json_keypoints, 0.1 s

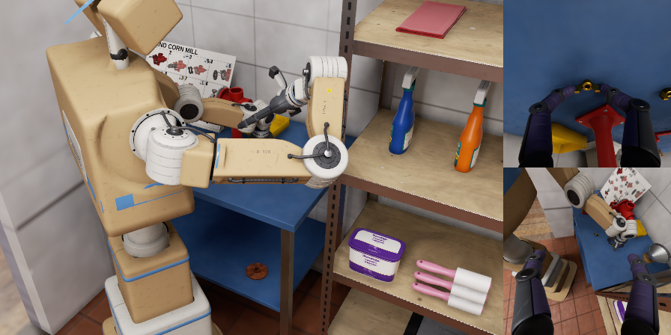R 355 -30 416, -18 76 -63, 96 28 7, 126, tips 0 -74 146, 0 74 147. L 497 294 22, 3 25 -97, -99 11 0, 36, tips 0 27 146, 0 -26 146. Base. Camera -214 -1123 1104, 36 74 -57, 89 -45 -2
{"right": {"points": [377.2, -120.8, 491.0, 285.6, -50.8, 410.7, 425.3, -9.2, 420.5], "thumb": [0.0, -74.4, 146.1], "index": [0.0, 73.6, 146.7]}, "left": {"points": [493.3, 263.8, 138.1, 469.7, 297.0, 21.9, 524.9, 290.7, 22.1], "thumb": [0.0, 26.5, 145.6], "index": [0.0, -25.7, 146.2]}, "base": [0.0, 0.0, 0.000]}

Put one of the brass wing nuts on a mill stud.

{"right": {"points": [377.2, -120.8, 491.1, 285.6, -50.9, 410.8, 425.3, -9.3, 420.4]}, "left": {"points": [492.3, 265.6, 137.8, 476.0, 298.0, 21.6, 516.4, 293.4, 21.8], "thumb": [0.0, 13.8, 141.9], "index": [0.0, -7.1, 140.1]}}
